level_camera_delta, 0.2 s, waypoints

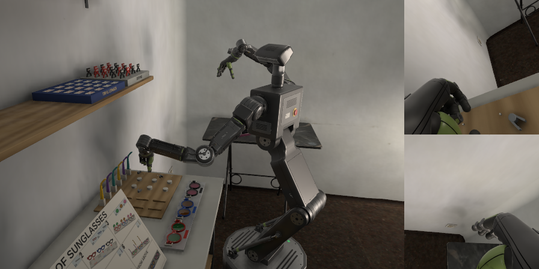R 157 330 2026, 0 100 0, -77 0 64, 96, tips 15 -12 123, 21 106 124, 4 106 125, -13 107 122, -28 104 102. L -264 738 1468, 0 100 0, 11 0 -99, 17, tips 17 -25 106, 17 -69 108, 6 -44 74, -10 -40 66, -21 -39 60. Base. Camera 782, 0 34 94, 100 -1 0

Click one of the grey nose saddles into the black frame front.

R500500500500500500500 L511499498500494500497t500497500i501503499m500500499r500500499l501500500 B500500500
